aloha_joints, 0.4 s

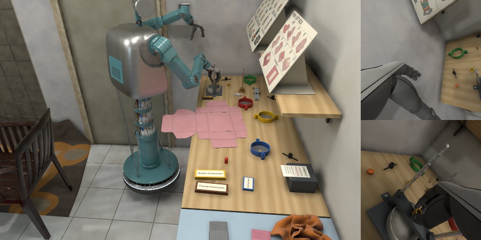R joints 33 13 -38 92 -8 -90 63, 536 -172 83, 3 -3 -100, 87 -50 4, 9, tips 15 33 124, 21 58 125, 3 57 125. L joints 91 15 -67 90 51 -98 64, 552 37 371, 0 0 -100, -100 0 0, 96, tips 15 12 123, 21 -106 124, 4 -106 125. Torso joints 372. Base. Camera -853 -1611 988, 50 69 -53, 79 -61 -5
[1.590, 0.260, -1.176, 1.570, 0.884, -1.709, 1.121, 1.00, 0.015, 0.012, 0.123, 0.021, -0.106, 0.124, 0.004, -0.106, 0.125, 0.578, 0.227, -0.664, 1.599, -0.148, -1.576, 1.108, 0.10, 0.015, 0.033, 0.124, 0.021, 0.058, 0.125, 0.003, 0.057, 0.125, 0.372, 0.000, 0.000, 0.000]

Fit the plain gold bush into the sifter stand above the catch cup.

[1.590, 0.260, -1.176, 1.570, 0.884, -1.709, 1.121, 1.00, 0.015, 0.012, 0.123, 0.021, -0.106, 0.124, 0.004, -0.106, 0.125, 0.572, 0.224, -0.667, 1.588, -0.153, -1.562, 1.114, 0.00, 0.016, 0.046, 0.120, 0.020, 0.050, 0.122, 0.004, 0.052, 0.123, 0.372, 0.000, 0.000, 0.000]
